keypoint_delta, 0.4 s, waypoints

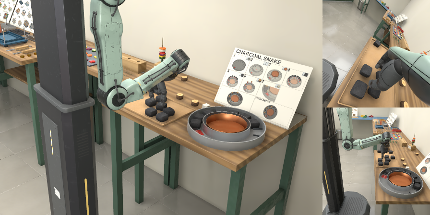R 1 754 1661, 1 100 -1, -64 1 77, 30, tips 19 22 149, 19 90 150, 8 53 89, -13 48 80. Base. Camera 836, 1 43 90, 100 -3 0

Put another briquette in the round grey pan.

R482512511498500508499499497t500500500i500500500m500500500r500500499 B500500500
